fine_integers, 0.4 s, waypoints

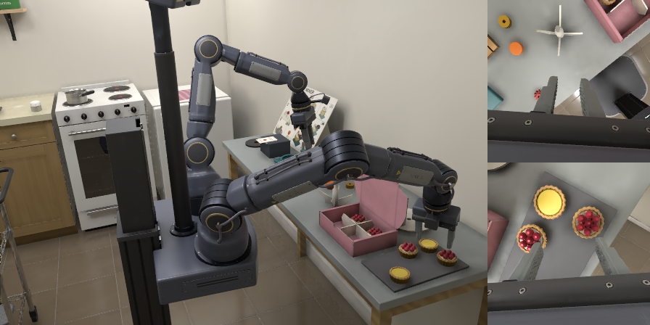R 637 -283 89, 19 16 -97, 62 -78 -1, 71. L 456 186 242, 16 -13 -98, -64 -77 0, 30. Base. Camera -111 -1188 786, 21 90 -38, 97 -25 -5
63717,-28342,8945,-28575,-10000,-3660,7103,45551,18596,24199,28719,-10407,3053,2972,0,0,0

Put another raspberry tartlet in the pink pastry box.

68045,-29247,5979,-27819,-11813,-3660,7103,45547,18608,24198,28713,-10407,3043,2972,1,-9,-1
